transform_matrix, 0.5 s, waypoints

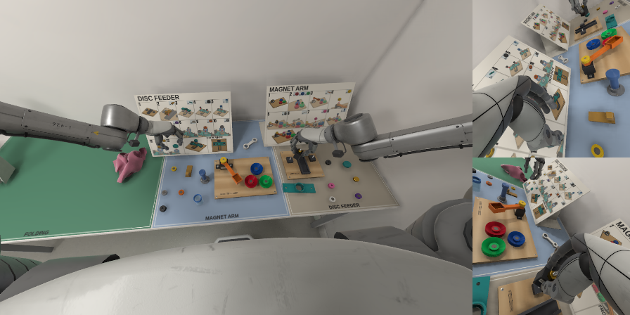R 487 -309 137, 0 0 -100, 69 73 0, 18, tips 16 32 134, 25 66 135, 8 66 135, -11 47 60. L 576 237 133, 0 0 -100, -51 86 0, 41, tips 14 -22 134, 25 -79 136, 7 -80 135, -11 -43 71. Base. Head -5 57. Camera 125 -7 693, 54 -5 -84, -9 -100 0
right matrix: -0.727 0.686 0.003 0.487 0.686 0.727 0.003 -0.309 0.001 0.004 -1.000 0.137; gripper: 0.018; thumb: 0.016 0.032 0.134; index: 0.025 0.066 0.135; middle: 0.008 0.066 0.135; ring: -0.011 0.047 0.060
left matrix: -0.861 -0.508 0.000 0.576 -0.508 0.861 -0.004 0.237 0.002 -0.003 -1.000 0.133; gripper: 0.041; thumb: 0.014 -0.022 0.134; index: 0.025 -0.079 0.136; middle: 0.007 -0.080 0.135; ring: -0.011 -0.043 0.071
base: 0.000 0.000 0.000
head: -0.087 0.994

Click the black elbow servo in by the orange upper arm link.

right matrix: -0.985 0.172 0.002 0.471 0.172 0.985 0.000 -0.176 -0.002 0.000 -1.000 0.138; gripper: 0.003; thumb: 0.020 0.068 0.118; index: 0.023 0.049 0.128; middle: 0.005 0.045 0.124; ring: -0.011 0.046 0.061
left matrix: -0.861 -0.508 0.000 0.576 -0.508 0.861 -0.006 0.238 0.003 -0.005 -1.000 0.133
